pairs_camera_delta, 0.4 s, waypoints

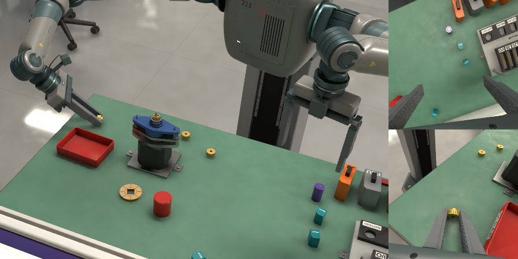R -291 -33 1682, 64 55 54, 12 62 -78, 25. L 257 49 1243, -8 78 61, 83 40 -40, 128. Camera 1051, 8 -78 -62

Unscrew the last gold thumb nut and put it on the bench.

R: position x=+2 y=-11 z=-9 rotation rx=-1.0 ry=-3.6 rz=+4.5 grip=-8 | L: position x=+0 y=+0 z=+0 rotation rx=+0.0 ry=+0.0 rz=+0.0
